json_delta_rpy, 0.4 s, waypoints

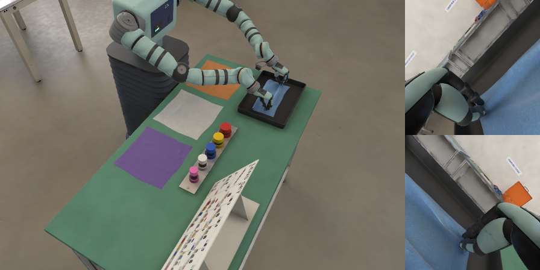R 702 -28 29, 26 1 -96, 96 1 26, 0, tips 13 28 105, 16 39 104, 4 38 105. L 702 176 29, 26 0 -97, -97 -2 -26, 0, tips 12 -25 104, 18 -35 103, 3 -36 104. Base. Camera 982 -1134 1103, -33 56 -76, 87 50 0

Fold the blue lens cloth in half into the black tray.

{"right": {"position": {"x": 1.5, "y": -0.2, "z": -0.4}, "rotation": {"roll": 0.0, "pitch": -0.1, "yaw": 0.0}, "grip": 0.07, "thumb": {"thumb_x": 0.0, "thumb_y": -1.5, "thumb_z": -0.5}, "index": {"index_x": 1.1, "index_y": 11.6, "index_z": 1.5}, "middle": {"middle_x": -0.5, "middle_y": 13.6, "middle_z": 0.9}}, "left": {"position": {"x": 1.2, "y": -0.1, "z": -0.7}, "rotation": {"roll": 0.0, "pitch": -0.2, "yaw": 0.0}, "grip": 0.10, "thumb": {"thumb_x": 1.0, "thumb_y": 0.4, "thumb_z": 0.5}, "index": {"index_x": 0.9, "index_y": -15.0, "index_z": 3.3}, "middle": {"middle_x": -0.5, "middle_y": -15.2, "middle_z": 2.1}}, "base": {"forward": 0.0, "left": 0.3, "turn_left": 0.0}}
